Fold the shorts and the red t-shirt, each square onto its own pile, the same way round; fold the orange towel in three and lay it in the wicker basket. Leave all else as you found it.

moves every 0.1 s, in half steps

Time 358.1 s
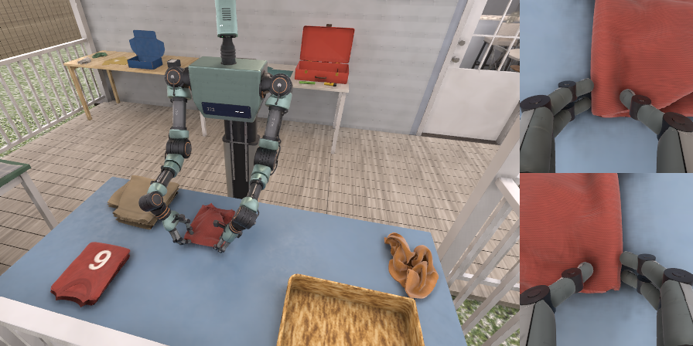C536 R425741456552585498480510403029t500477645i512522647m488523646e406675534 L461741448451585519521490597029t500523646i512479647m488476646e509675512

Rt500505500i500495500m500495500 Lt500495500i500506500m500504501
Rt500505500i500495500m500495500 Lt500495500i500506500m500504501
Rt500505500i500495500 Lt500495500i500506500m500504501
Rt500505500i500495500m500495500 Lt500495500i500506500m500505500
Rt500505500i500495500m500495500 Lt500494500i500506500m500506500
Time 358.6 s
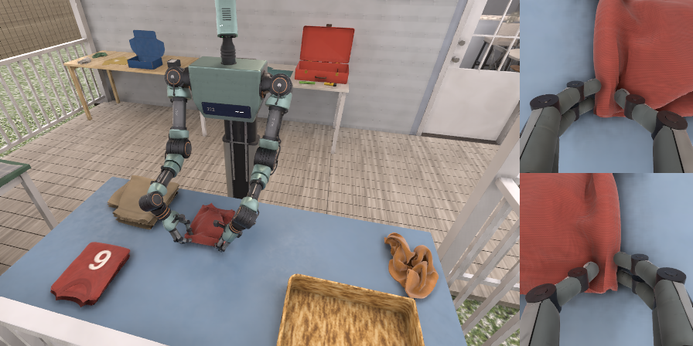C536 R425741456552585498480510403018t500483646i512516647m488518646e406675534 L461741448452585519521490597018t500518646i512486647m488480647e509675512

Rt500506500i500495500m500495500 Lt500494500i500506500m500506500
Rt500506500i500495500m500495500 Lt500494499i500507499m500506499
Rt500506500i500494500m500495500 Lt500493499i500507499m500506500
Rt500507500i500494500m500494500 Lt500493499i500508499m500506500
Rt500507499i500494499m500494499 Lt500498499i500508499m500506500
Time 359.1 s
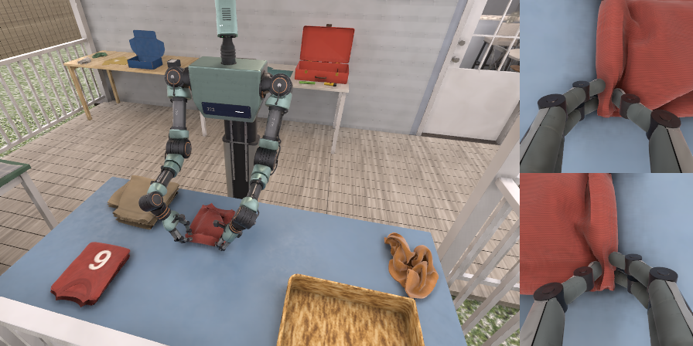C536 R425741456552585498480510403007t500488647i512510648m488513647e406675534 L461741448452585519521490597007t500513647i512491648m488486647e509675512

Rt500503498i500493499m500493499 Li500509498m500507499
Ri500492499m500492499 Li500504498m500508499
Ri500492499m500497499 Li500502498m500508499
Rt500505498i500496498m500497498 Lm500508499
Rt500518492i500488493m500488494 Lt500497499m500508499
